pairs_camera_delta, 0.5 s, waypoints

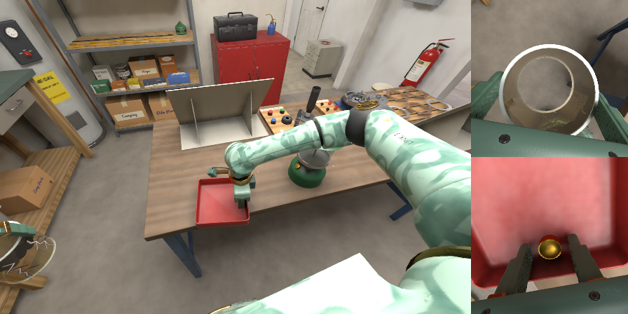R 16 144 634, 1 68 73, -9 -73 68, 44. L -506 190 382, -22 41 89, 82 -42 39, 103. Base. Head -20 47. Camera 1444, 0 -68 -73

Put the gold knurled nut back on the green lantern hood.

R: position x=+1 y=+2 z=+1 rotation rx=+0.1 ry=-0.1 rz=+0.1 grip=-31 | L: position x=+0 y=+0 z=-1 rotation rx=+0.0 ry=+0.1 rz=+0.1 grip=-10 | base forward=+0 left=+0 turn_left=+0.0 | head pan=+0.1 tilt=+0.1
